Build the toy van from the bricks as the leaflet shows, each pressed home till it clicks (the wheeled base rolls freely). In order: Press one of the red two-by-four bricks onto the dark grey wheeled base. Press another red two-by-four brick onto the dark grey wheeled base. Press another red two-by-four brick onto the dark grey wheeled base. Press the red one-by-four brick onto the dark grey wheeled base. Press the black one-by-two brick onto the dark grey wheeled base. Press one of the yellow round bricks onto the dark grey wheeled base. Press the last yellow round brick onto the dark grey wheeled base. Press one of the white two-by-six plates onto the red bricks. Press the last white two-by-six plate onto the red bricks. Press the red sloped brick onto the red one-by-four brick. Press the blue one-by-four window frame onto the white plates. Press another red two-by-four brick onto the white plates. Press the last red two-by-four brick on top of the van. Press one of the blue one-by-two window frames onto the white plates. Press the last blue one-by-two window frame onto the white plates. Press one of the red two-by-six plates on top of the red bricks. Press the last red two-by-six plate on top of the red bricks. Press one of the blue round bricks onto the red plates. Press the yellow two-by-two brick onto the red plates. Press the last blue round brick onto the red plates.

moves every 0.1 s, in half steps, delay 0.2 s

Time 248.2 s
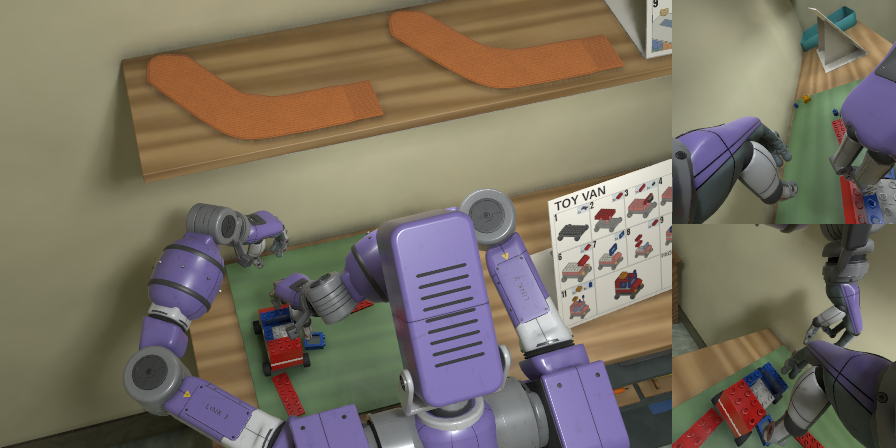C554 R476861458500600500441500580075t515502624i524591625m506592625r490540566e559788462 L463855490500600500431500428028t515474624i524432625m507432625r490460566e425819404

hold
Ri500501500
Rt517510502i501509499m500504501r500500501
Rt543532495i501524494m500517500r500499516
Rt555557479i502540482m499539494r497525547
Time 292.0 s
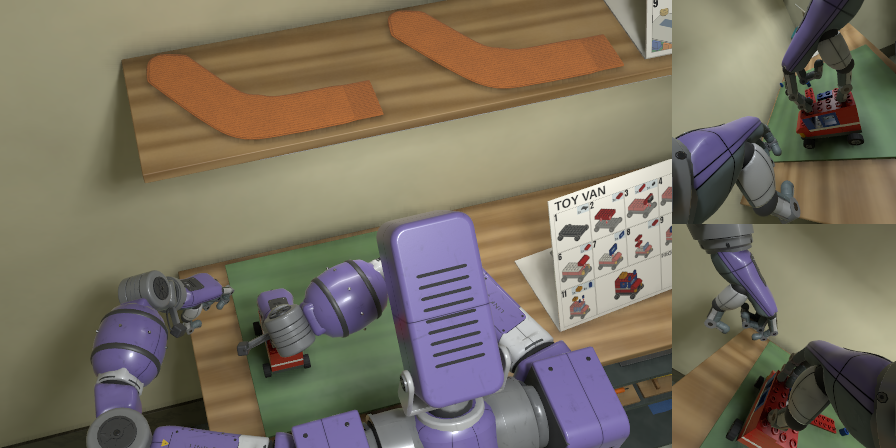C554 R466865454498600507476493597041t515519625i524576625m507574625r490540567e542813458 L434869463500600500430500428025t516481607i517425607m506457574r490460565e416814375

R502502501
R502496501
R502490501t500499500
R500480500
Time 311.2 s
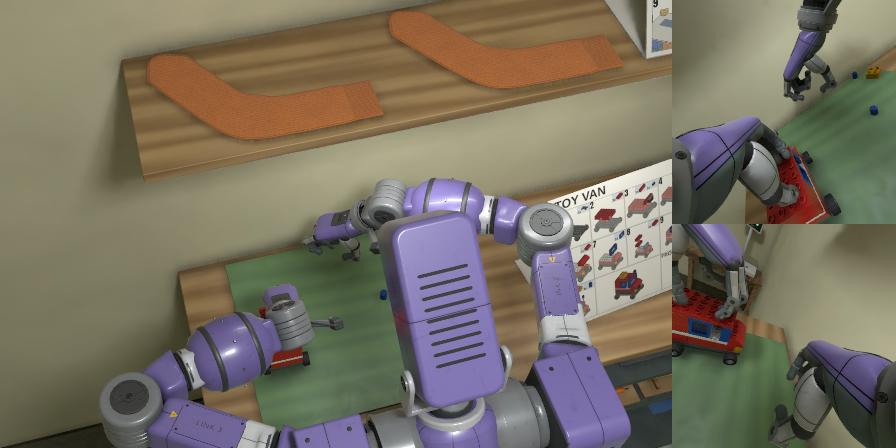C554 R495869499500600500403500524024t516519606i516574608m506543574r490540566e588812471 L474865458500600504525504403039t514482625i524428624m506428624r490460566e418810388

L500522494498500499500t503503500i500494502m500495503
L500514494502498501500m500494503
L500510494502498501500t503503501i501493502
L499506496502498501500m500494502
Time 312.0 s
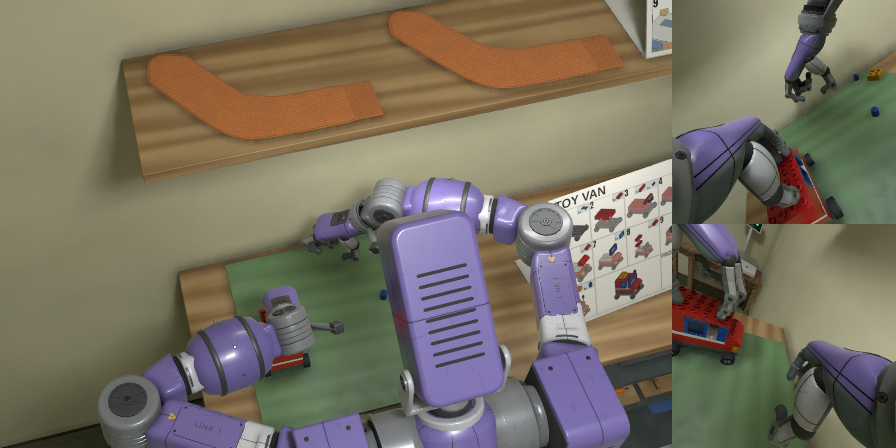C554 R494869499500600500403500524024t516519606i516574608m506543574r490540566e588812471 L474864457499600508525508404046t515483625i524422626m506423627r490460566e418811387

L500484500m500503499
L500474500t501498499m500503499
L498478499t499498499
Lt498498499
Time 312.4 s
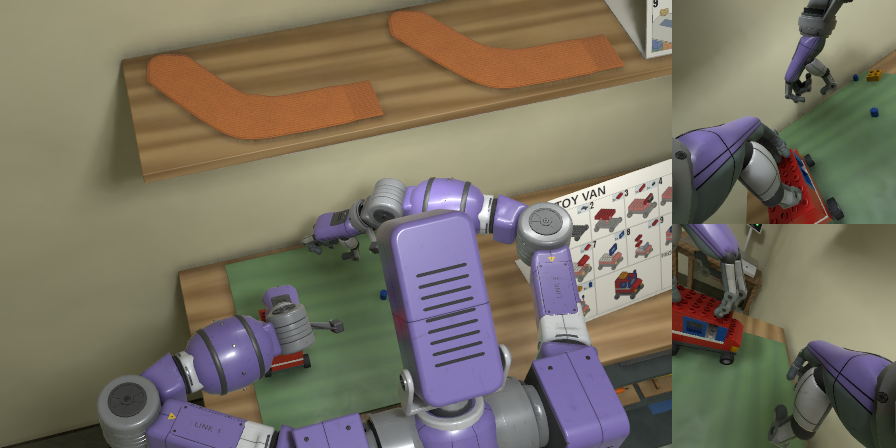C554 R494869499500600500403500524024t516519606i516574608m506543574r490540566e588812471 L474861457499600508525508403044t517483625i524425625m506424626r490460566e418810386

L500498500t498499500
hold
R500500500 Li500501500m500502500
R508484502 L514506510500506500500t500495500i500505500m500506500
R521462506 L531514523498512499500
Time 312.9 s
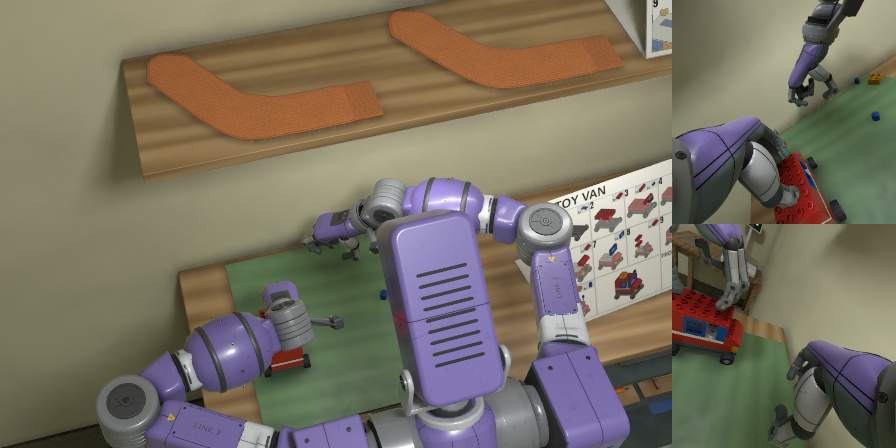C554 R494869499500600500403500524024t516519606i516574608m506543574r490540566e588812471 L474860457499600508525508404042t515482624i524425625m506425626r490460566e418809386

R537436510 L556520539498522501500t500495500i500505500m500505500e521494564
R546420513e539464494 L571522549496528501500t500496500i500504500
R552406515e542456491 L584520557496532499500t500496499i499502500m500503499
R553402517e539452488 L587520560496534499500t500501500i500501500m500501500
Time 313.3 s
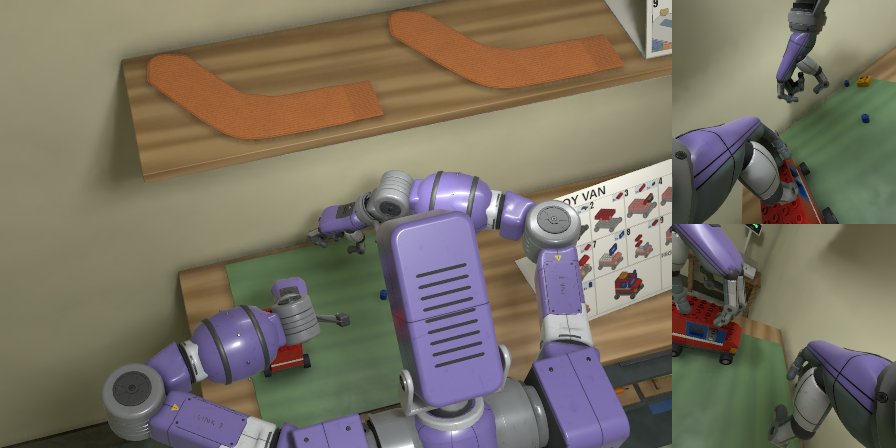C554 R499860500500600500403500524024t516519606i516574608m506543574r490540566e594808471 L482863462499600506514506401031t515477624i524430625m506431626r490460566e422808397

R546422513e532470490 L587522560498534499500t500497499i500502499m500502499
R534440512e519476493 L585522560498534499500t501489498i499506499m500505498r500499498
R521462506e509486496 L586524562498534501500t500499500i500500501m500499500r499500500
R510484503 L587528560496534501500i500498501r500500501
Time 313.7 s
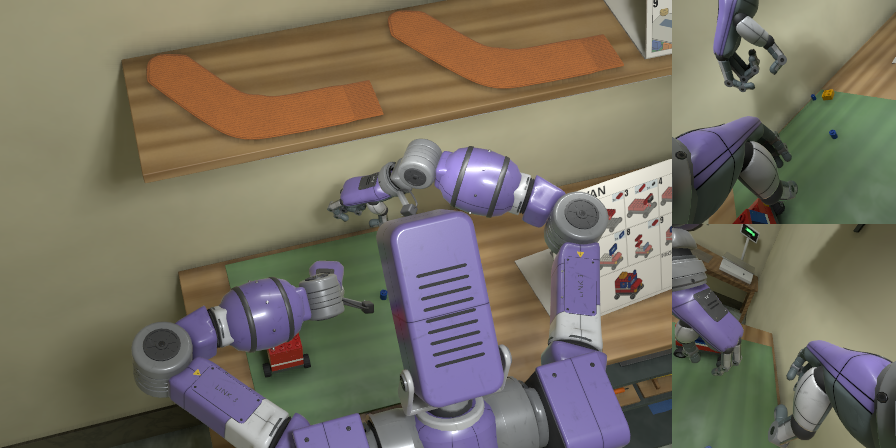C554 R509842503500600500403500524024t516519606i516574608m506543574r490540566e601800469 L499867475500600503491503400025t515474624i524433625m506434625r490460566e432809414

L582538557496530499500m500497501r500500501
L571548551498526499500
L550554537500520500500
L529552521500512500500
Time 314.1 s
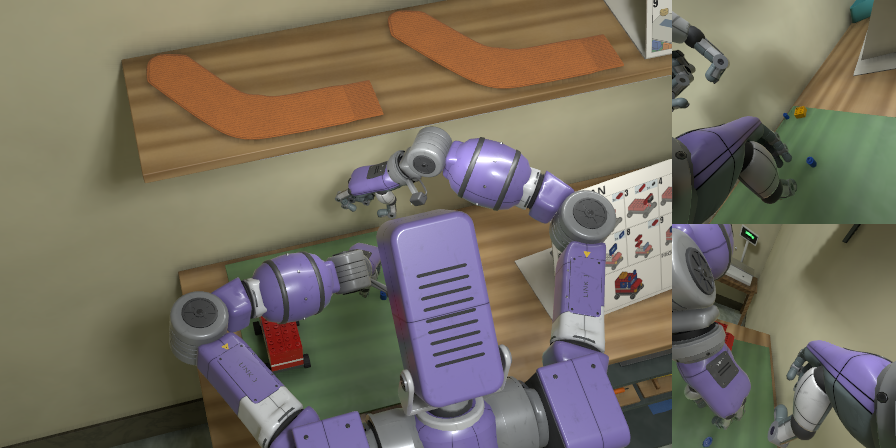C554 R511839504500600500403500524024t516519606i516574608m506543574r490540566e601800468 L516874486500600500469500405026t515473624i524433626m506433625r490460566e445813428

L510534507500506500500
L502516501
hold
hold
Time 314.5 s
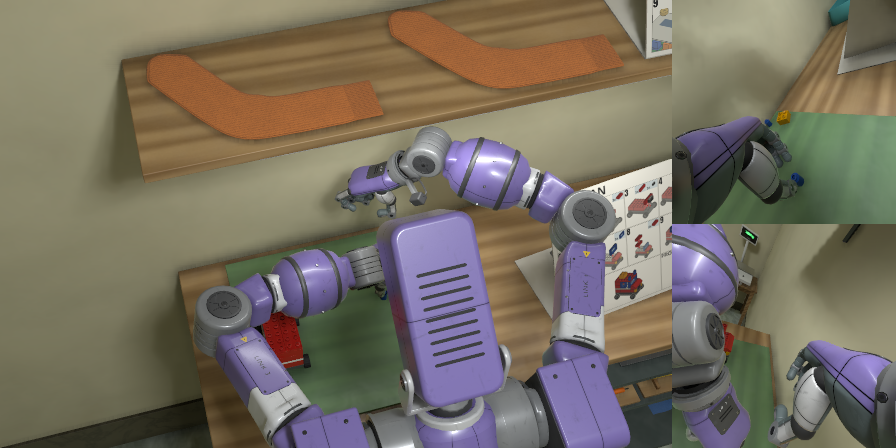C554 R511839504500600500403500524024t516519606i516574608m506543574r490540566e601800468 L522883490499600499461499408026t515474624i524432626m506433625r490460566e449817431

hold
hold
hold
L498500501
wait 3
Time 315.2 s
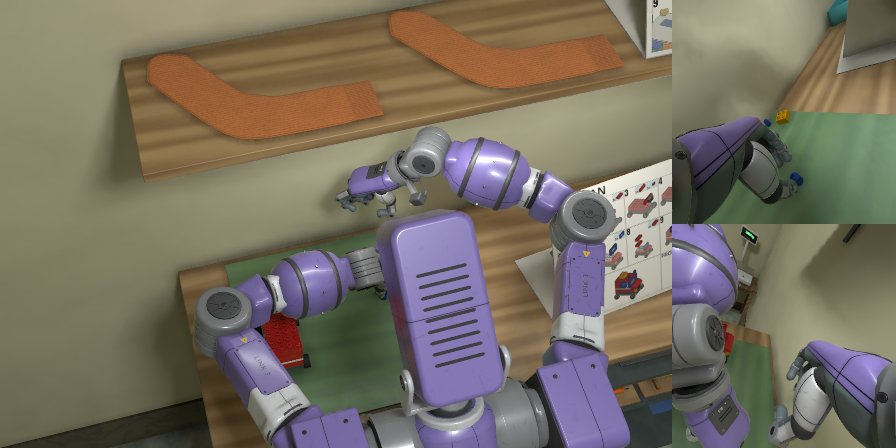C554 R511839504500600500403500524024t516519606i516574608m506543574r490540566e601800468 L522883490500600500461499408026t515474624i524432626m506433625r490460566e448818430

L501522498502500499500
L502540499t500498500i500504499m500502500
L501536498t500496500i500506499m500505500e504518501
L502518501i500505500
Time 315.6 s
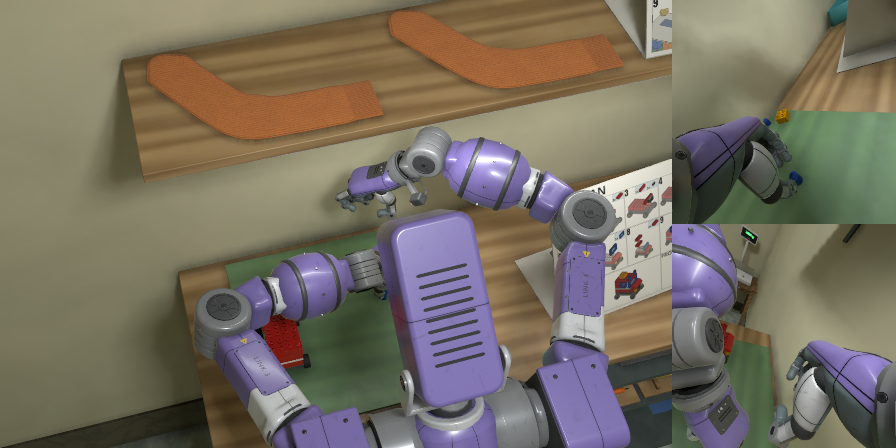C554 R511839504500600500403500524024t516519606i516574608m506543574r490540566e601800468 L522887490500600500461500408025t515473624i524433625m506433625r490460566e448821430

Lt500497500i500503500m500505500
Lt500497500i500504500m500505500
Lt500497500i500504500m500505500
Lt500497500i500504500m500505500
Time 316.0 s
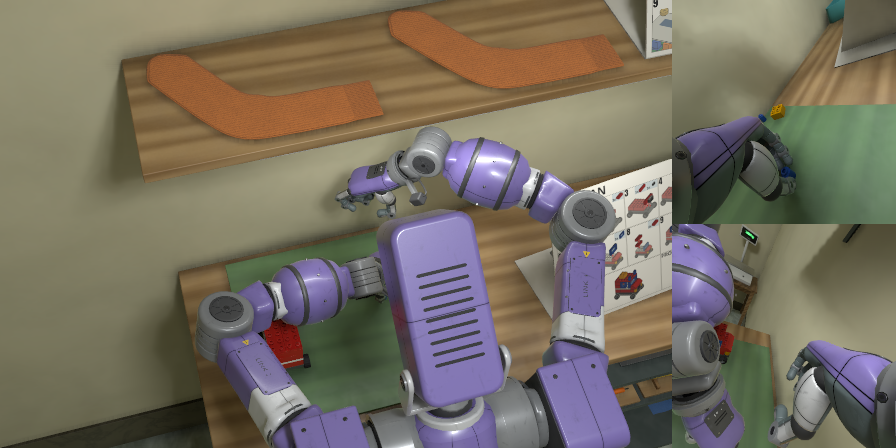C554 R511839504500600500403500524024t516519606i516574608m506543574r490540566e601800468 L522889490500600501461501408013t515469624i524440625m506440625r490460566e449821430

Lt500497500i500504500m500505500
Lt500501500i500504500m500499500
Li500505500m500499499
Lt500497500i500501500m500503499
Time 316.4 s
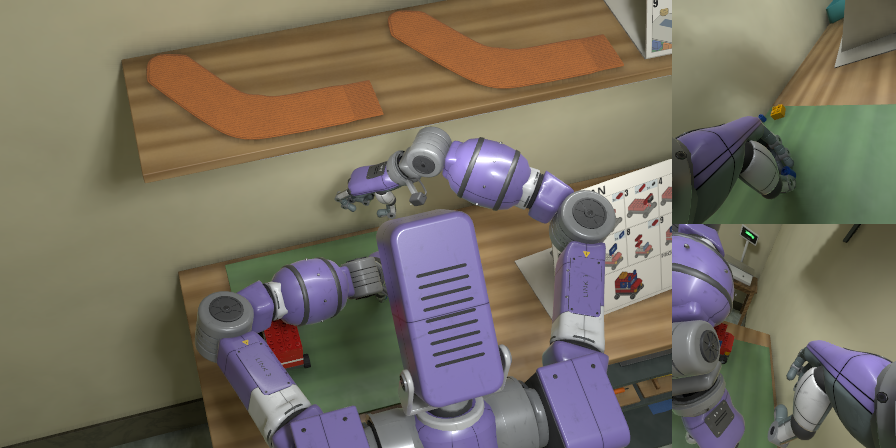C554 R511839504500600500403500524024t516519606i516574608m506543574r490540566e601800468 L522889490500600501461501408010t515468624i524443625m506443626r490460566e449821430

L498498499t501491498i499501499m500506499r500500498
L495478496500506500500m500505499r500500497
L489454495500514500500i499502499r500500497
L468432487500522500500t500492498i499503499m499505498r500500497
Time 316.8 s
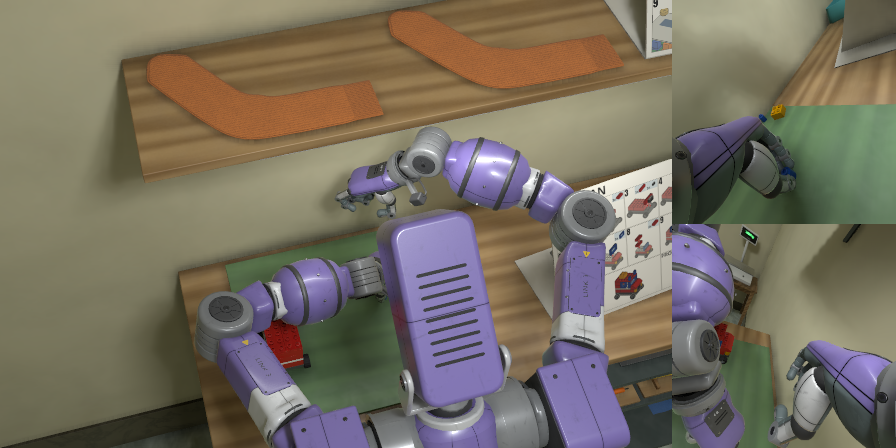C554 R511839504500600500403500524024t516519606i516574608m506543574r490540566e601800468 L521886490500600501458501409009t516467624i524444625m507443626r490459564e448820430

L449426475498528499500t500491497i499504498r500500497
L430430468498532499500m500506497r500500497e439448443
L421438463499534498500t500490497i499505498m500506497r500500497e436460432
L415448461501534498500t500489497m500507497r500499497e438478426
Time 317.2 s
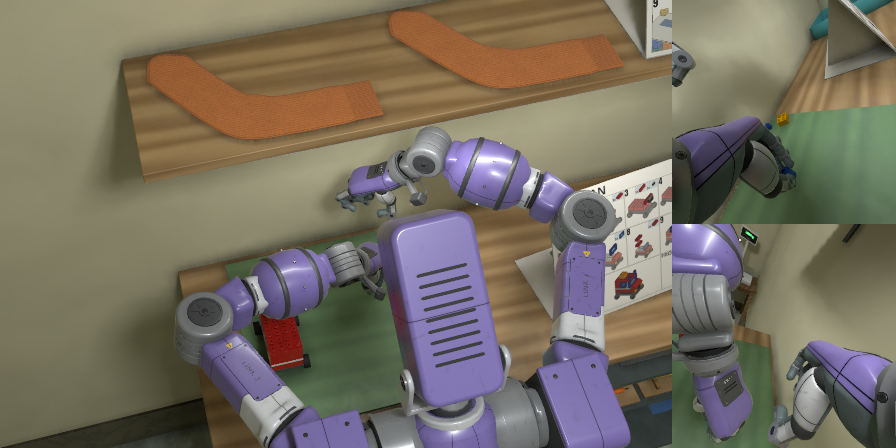C554 R511839504500600500403500524024t516519606i516574608m506543574r490540566e601800468 L512873486500600500443500418008t516467624i523444625m506444626r490459561e438810422

L412454458500536500500t499488497e444490426
L410462458498536499500r500499498e452500428
L404464456498534499500r500499498
L406474457498530499500
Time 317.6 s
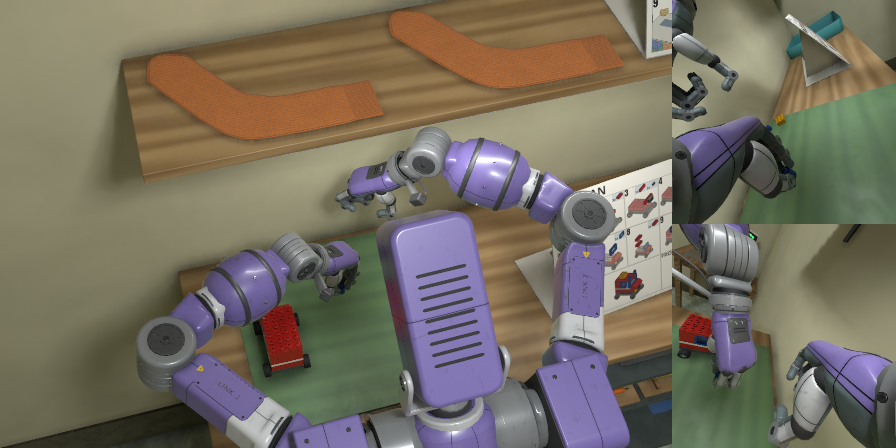C554 R511839504500600500403500524024t516519606i516574608m506543574r490540566e601800468 L494864477501600501425501434008t516467624i523444625m506444626r490458557e427807407

L410482458498526499500
L429496465498518499500
L447506474498512501500
L473508486498506501500
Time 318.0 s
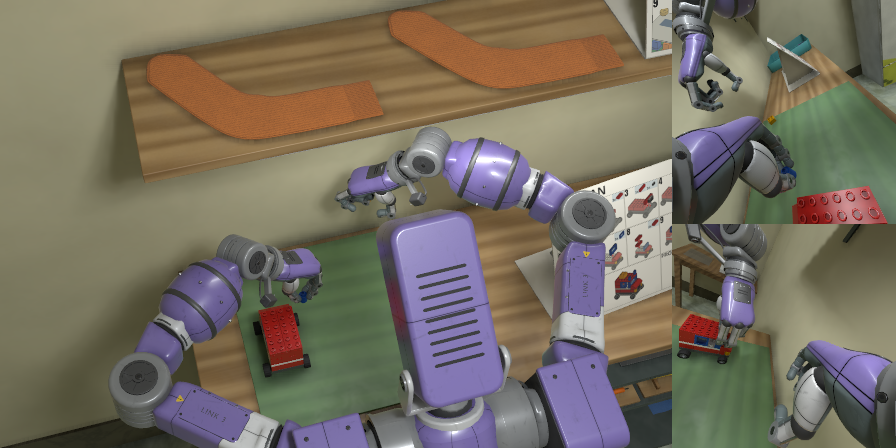C554 R511839504500600500403500524024t516519606i516574608m506543574r490540566e601800468 L476860468502600500414502449008t516467624i523444625m506444626r490458556e420810393

hold
hold
hold
L498508501
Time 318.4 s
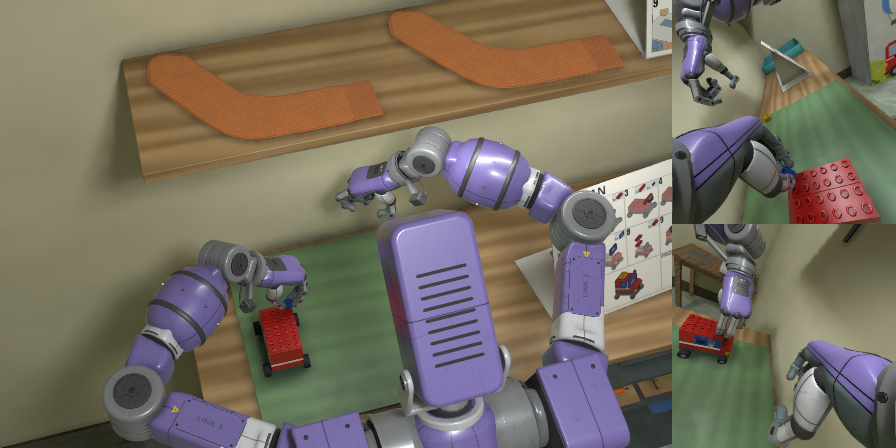C554 R511839504500600500403500524024t516519606i516574608m506543574r490540566e601800468 L473860467501600500413501451008t516467624i523444625m506444626r490458556e419811391

L498512501498500501500
L498514501m499508496r500499500
L499510502e500494500
hold
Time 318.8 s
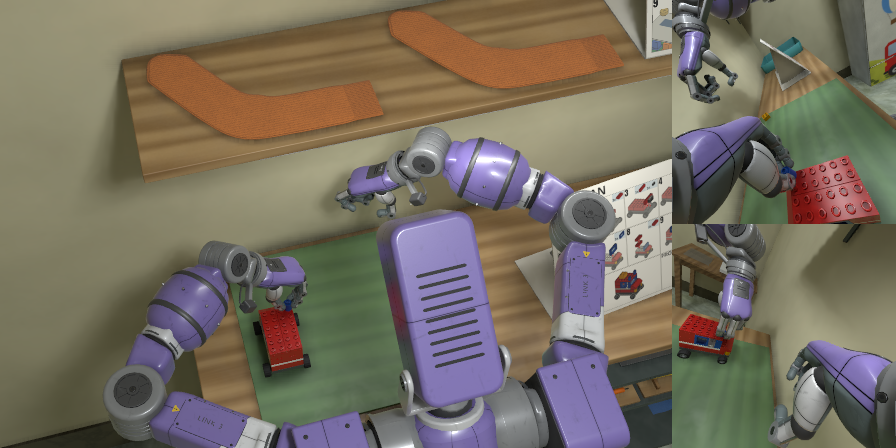C554 R511839504500600500403500524024t516519606i516574608m506543574r490540566e601800468 L473862467501600499413500451007t516467624i523444625m506444625r490457556e420812392

hold
hold
L500500500
L501498498
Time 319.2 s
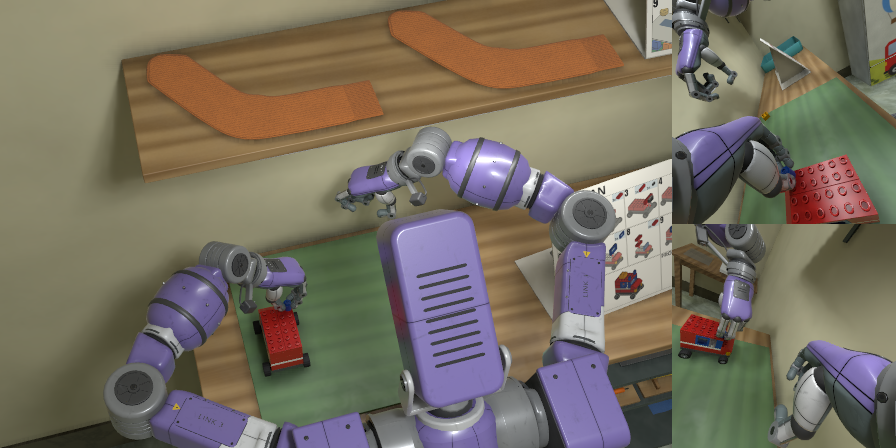C554 R511839504500600500403500524024t516519606i516574608m506543574r490540566e601800468 L473862468501600499413500451007t516467624i523444625m505444625r490457556e420811392

L502498501
hold
L501502502t498488496i500504499
L500506500
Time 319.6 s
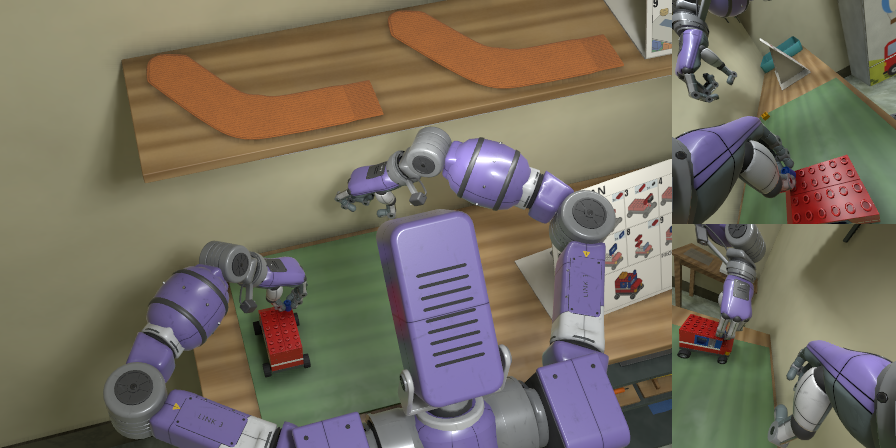C554 R511839504500600500403500524024t516519606i516574608m506543574r490540566e601800468 L473862468501600498413500451007t516467624i523444625m505444625r490457556e420811392

hold
hold
hold
hold
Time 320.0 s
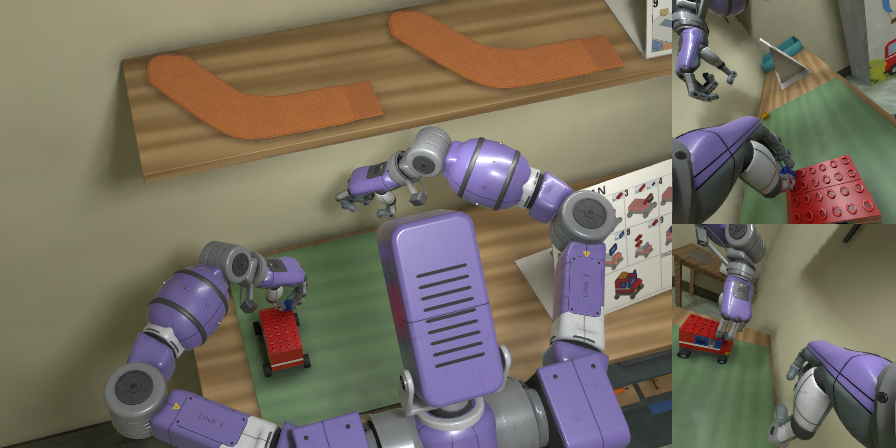C554 R511839504500600500403500524024t516519606i516574608m506543574r490540566e601800468 L473863468501600499413500451007t515466624i524445625m505444625r490457556e420811392

L500500500
L500498500
L501498498
hold
L501502498
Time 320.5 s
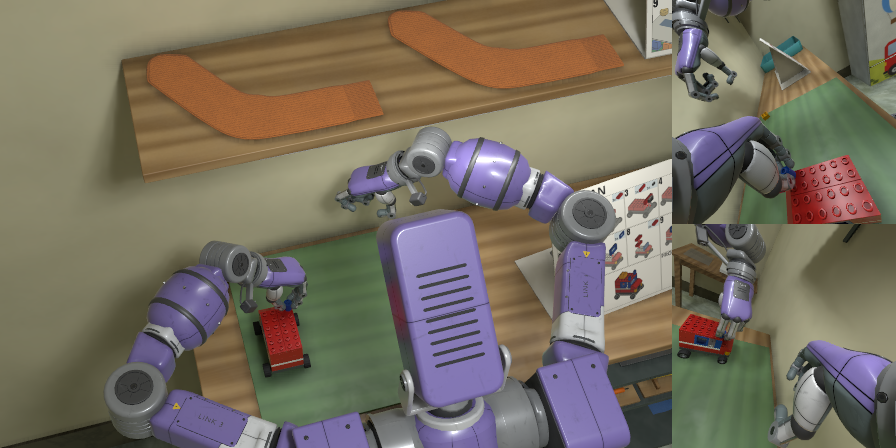C554 R511839504500600500403500524024t516519606i516574608m506543574r490540566e601800468 L473862468501600498413500451007t515466624i524445625m505444625r490457556e420811392

L500506500
hold
hold
hold
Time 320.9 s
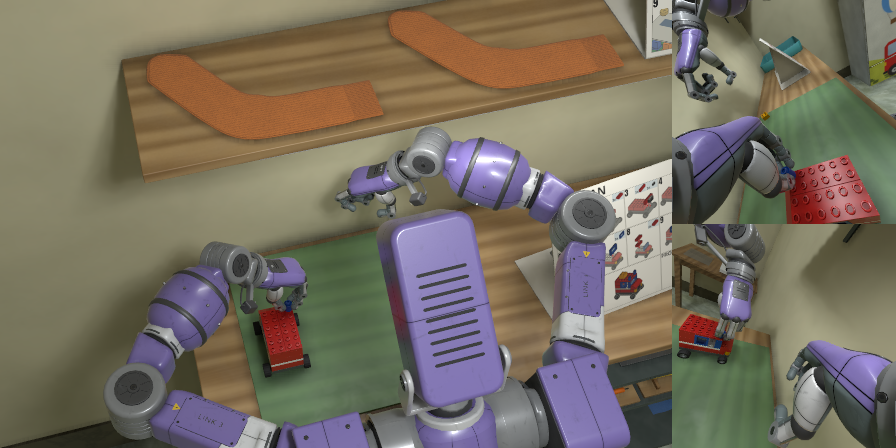C554 R511839504500600500403500524024t516519606i516574608m506543574r490540566e601800468 L473863467501600499413500451007t515466624i524445625m505444625r490457556e420811392

L500504500
L500506500
L500510500
L500512500
L500510500
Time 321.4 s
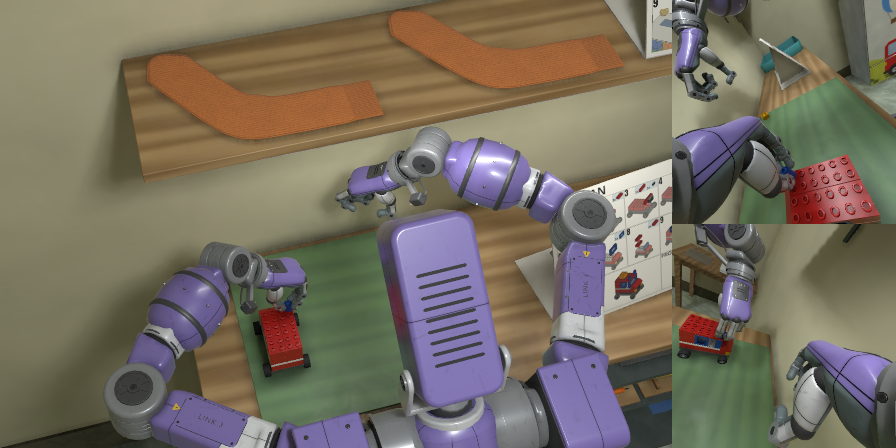C554 R511839504500600500403500524024t516519606i516574608m506543574r490540566e601800468 L473863467501600499413500451007t515466624i524445625m505444625r490457556e420811392

L501512498
hold
hold
L500508500
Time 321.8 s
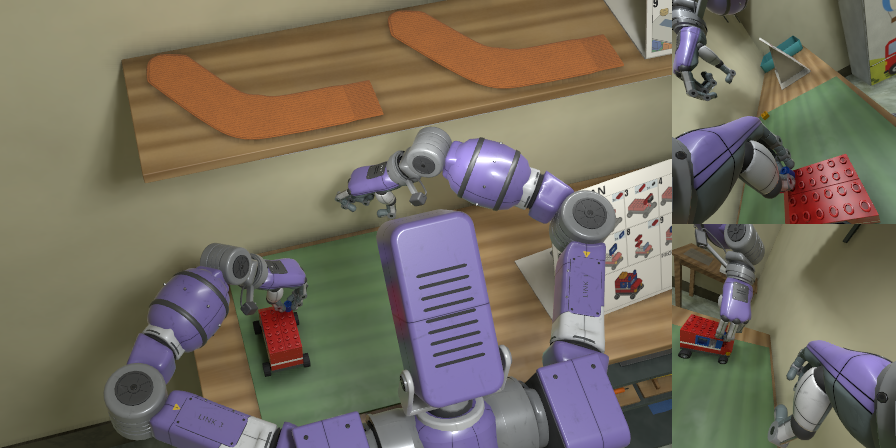C554 R511839503500600500403500524024t516519606i516574608m506543574r490540566e601800468 L473864467501600499413500451007t515467624i524445625m505445625r490457556e420812392

L500504500
hold
L501504498500500500500
hold
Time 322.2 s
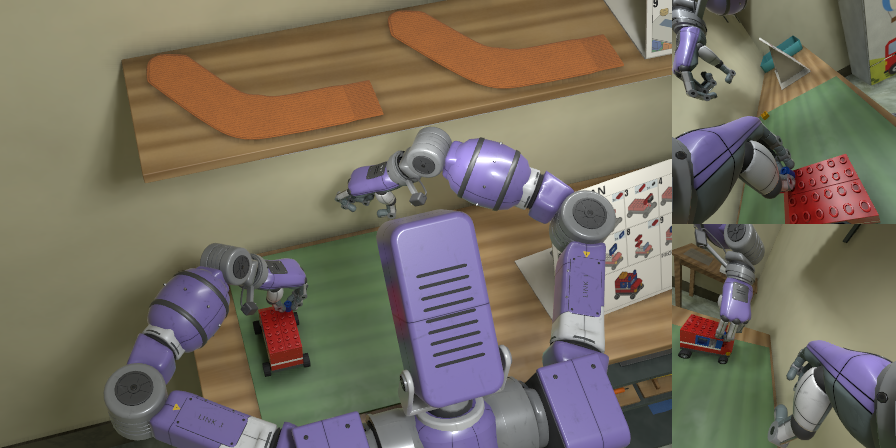C554 R511839504500600500403500524024t516519606i516574608m506543574r490540566e601800468 L473864468500600499413500451007t515467624i524445625m505444625r490457556e420811392

hold
hold
R523500500 L500504500
R551500498 L500502500t500491497i499501499m500506497
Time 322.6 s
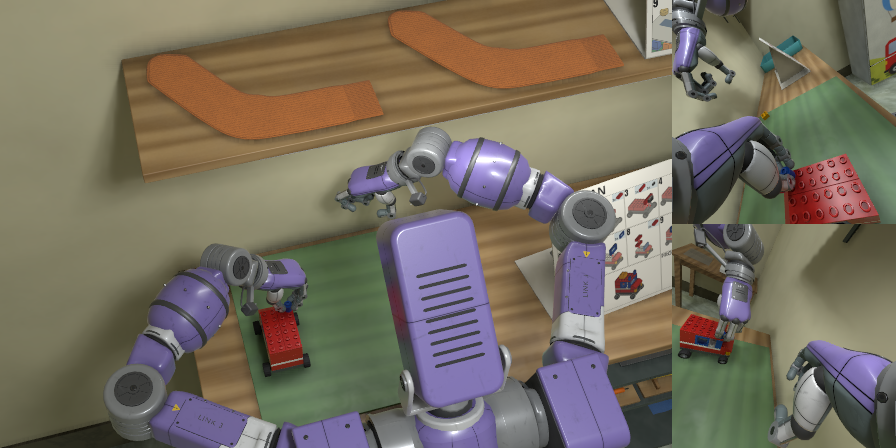C554 R511839504500600500403500524024t516519606i516574608m506543574r490540566e601800468 L473864467500600499413500451007t515467624i524445625m505444625r490457556e420812392

R582500498 Lt500497499i500501500m500502499
R597502496e580510475 Lt500501500i500499500m500499500
R605502497e584508468 Lt500501500
R607500495e584508461 Lt500502500i500498500m500498500
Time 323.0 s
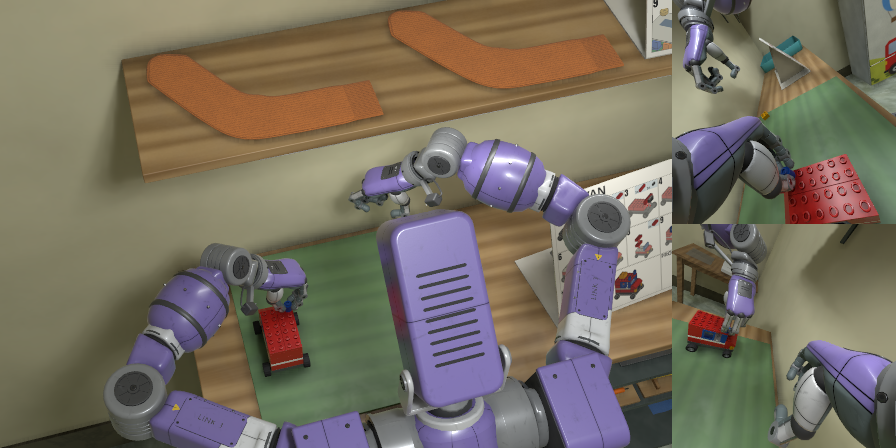C554 R523839503500600500403500524024t516519606i516574608m506543574r490540566e614801465 L473864467500600499413500451008t515468624i524445625m505444625r490457556e420812392

R607498497e579510458 Lt500502500i500497500m500497500
R607500497 Lt500505500i500492500m500492500r500501501
R603500496 Lt500506500i500491500m500491500r500501505
R601502496 Lt500503500i500492500r500503507
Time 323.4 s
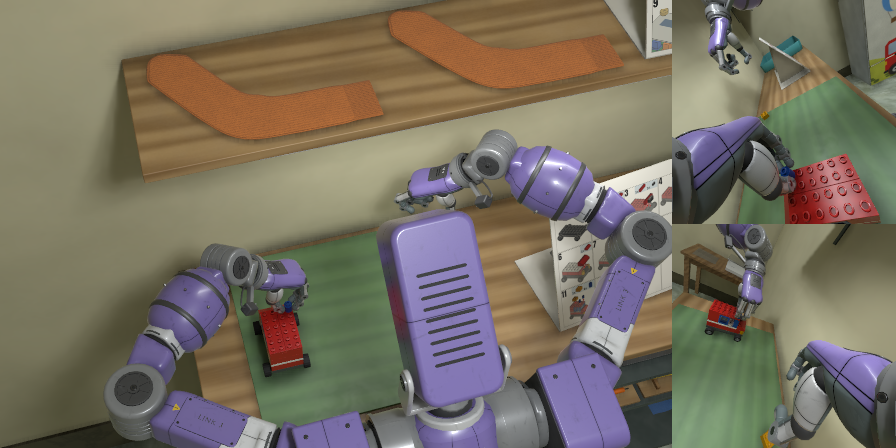C554 R545839502500600500403499524024t516519606i516574608m506543574r490540566e631804457 L473864467501600499413500451014t515470624i524442625m505441625r490457556e420811392

R584500497 Lm501497500r500502507
R561500499 Lr500501505
R532500499
L500496500
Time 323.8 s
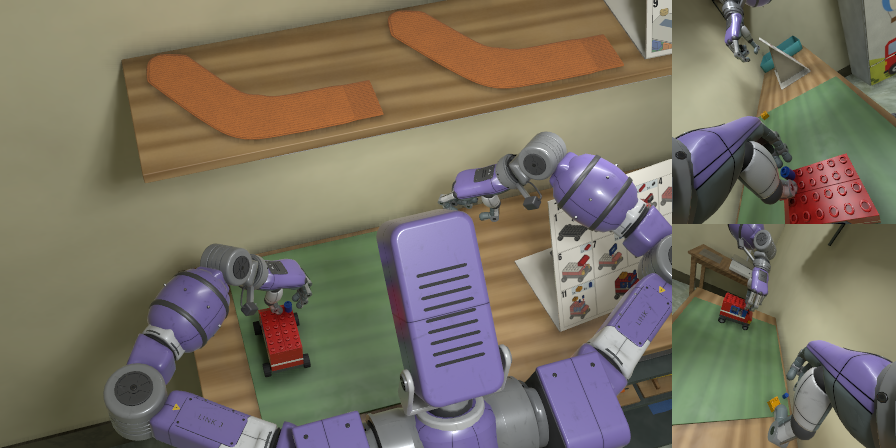C554 R564839502500600500403499524024t516519606i516574608m506543574r490540566e641807449 L473864467501600499413500451026t515474624i524433625m506433625r490460564e420812392

L501476502r500500501
L510456509t500503500i500497500m500496500
L539456532500498500500t500508500i500492500m500492500
L568472555500494500500e530476569
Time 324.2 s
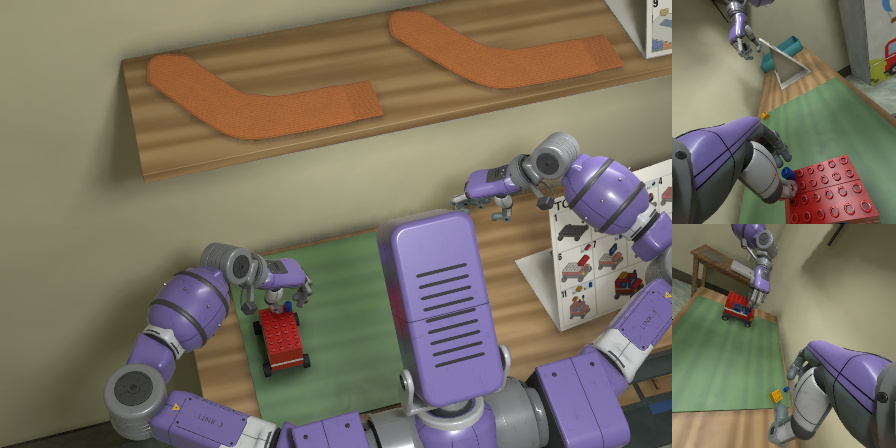C554 R566839501500600500403500524024t516519606i516574608m506543574r490540566e641807448 L474861468501600499413500451026t515474624i524433625m506433625r490460566e420810393

Re501496498 L585490568500494500500m500495500
L587500573500494500500
L588508571502494501500
L588514571502494501500
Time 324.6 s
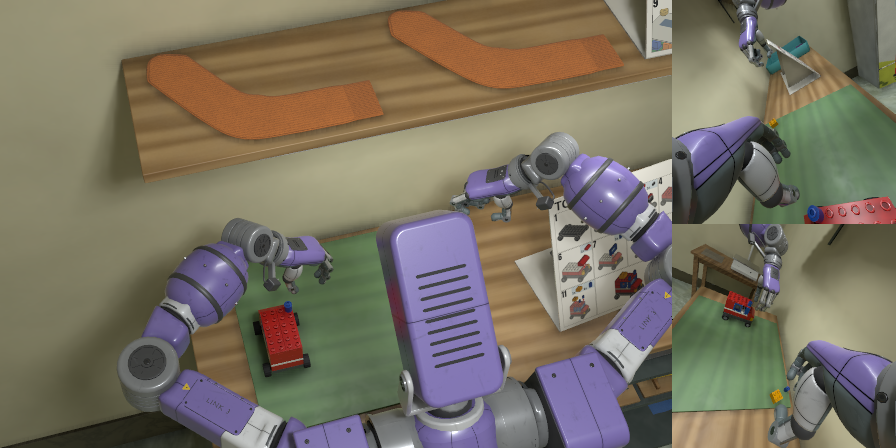C554 R567839502500600500403500524024t516519606i516574608m506543574r490540566e641806448 L487856479501600499415500448042t515482624i524425625m506425625r490460566e428806408

L588516571502494501500
L586520570502494501500e576502576
L586524570502492501500e580504569
L586528570502492501500e586510564
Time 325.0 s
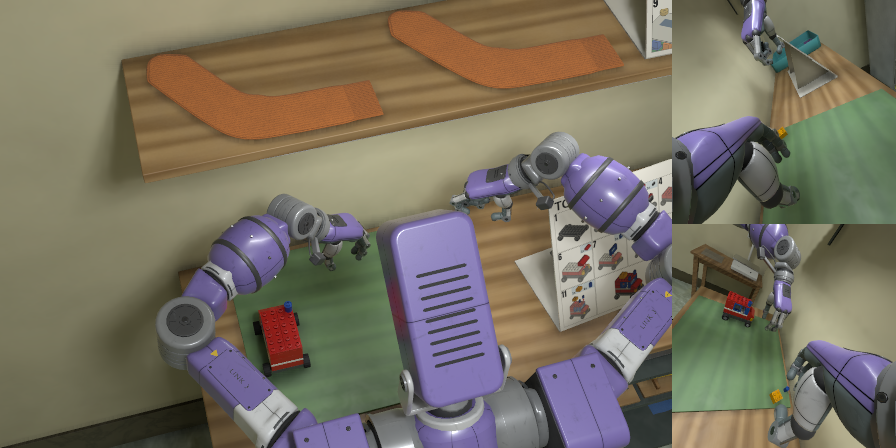C554 R566839502500600500403500524024t516519606i516574608m506543574r490540566e641806448 L505858493500600499417499445042t515482624i524425625m506424625r490460566e442807425

L585532568502494501500e591520559
L585536568502494501500e597524553
L583540567502494501500e607530549
L577546566502494499500e609536540
